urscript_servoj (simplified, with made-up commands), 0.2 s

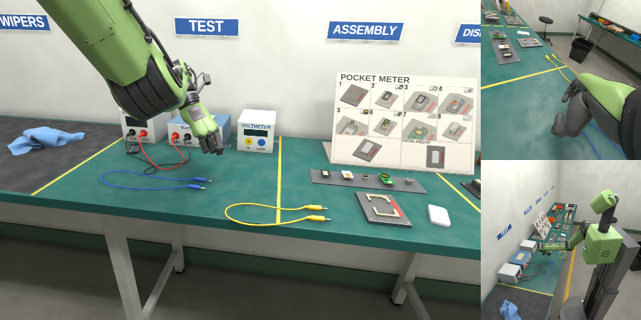R joints 10 27 79 -114 159, 369 -452 75, 17 -25 -95, -95 -29 -9, 15, tips 17 26 106, 17 68 107, 7 43 74, -10 40 66. Torso joints 843. Base. Camera -283 -375 367, 88 -20 -44, -21 -98 3
servoj([0.1715, 0.4687, 1.3807, -1.9918, 2.7727])
rq_move(214)
set_thumb([0.017, 0.026, 0.106])
set_index([0.017, 0.068, 0.107])
set_middle([0.007, 0.043, 0.074])
set_ring([-0.010, 0.040, 0.066])
set_torso([0.843])
set_base([0.000, 0.000, 0.0000])

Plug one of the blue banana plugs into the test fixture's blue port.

servoj([0.1947, 0.3922, 1.2741, -1.9908, 2.8872])
set_thumb([0.017, 0.025, 0.106])
set_ring([-0.010, 0.040, 0.065])
set_base([0.000, 0.000, 0.0001])
